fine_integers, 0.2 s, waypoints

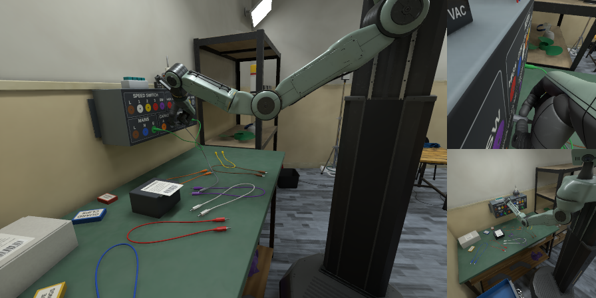R 354 -715 1021, 24 -43 -87, -96 -23 -15, 0, tips 21 43 128, 24 67 132, 8 54 76, -14 52 67. Base. Camera 868 90 1173, -69 -67 -28, -69 73 -3
35408,-71518,102094,22234,-18224,7031,0,2150,4295,12842,2447,6662,13174,848,5399,7615,-1361,5201,6722,0,0,0

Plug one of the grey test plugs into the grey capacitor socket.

35406,-71539,102066,22186,-18304,6993,52,2198,4595,12693,2497,6361,12976,850,5397,7626,-1359,5205,6714,-1,0,1
